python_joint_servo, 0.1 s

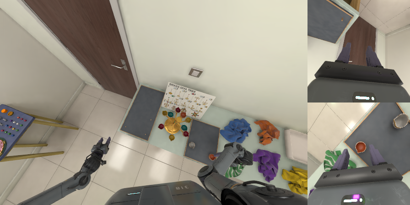R joints -5 -1 65 77 68 -93 -74, 40 -508 138, -15 27 -95, 87 50 0, 62. L joints -17 68 -63 110 38 -28 58, 272 361 216, 67 0 -74, 0 100 0, 47. Torso joints 747. Base. Head -6 69. Camera 216 -6 1054, 36 -4 -93, -10 -99 0
right.servo_j([-0.092, -0.022, 1.132, 1.337, 1.190, -1.621, -1.289])
right.gripper.move(0.062)
left.servo_j([-0.295, 1.181, -1.092, 1.924, 0.660, -0.483, 1.014])
left.gripper.move(0.047)
torso.move(0.747)
base.move(0.000, 0.000, 0.000)
head.move(-0.101, 1.200)

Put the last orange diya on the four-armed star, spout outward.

right.servo_j([-0.035, -0.021, 1.220, 1.291, 1.175, -1.568, -1.270])
head.move(-0.098, 1.200)
